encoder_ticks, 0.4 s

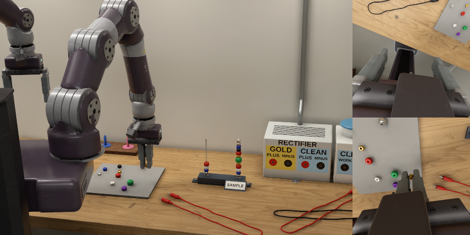R joints 21 41 18 104 1 16 -13, 409 -323 77, 1 0 -100, -16 -99 0, 11. L joints -34 7 13 106 0 54 34, 350 -3 316, 0 0 -100, 0 -100 0, 94. Torso joints 815. Base. Camera -1230 -461 823, 94 2 -34, 1 -100 -3
2289,2511,2257,3230,2058,2232,1904,11,1666,2129,2201,3250,2048,2661,2430,94,815,0,0,2048

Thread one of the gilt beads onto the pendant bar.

2377,2470,2196,3190,2048,2380,1977,8,1667,2129,2201,3250,2048,2661,2429,94,815,0,0,2048
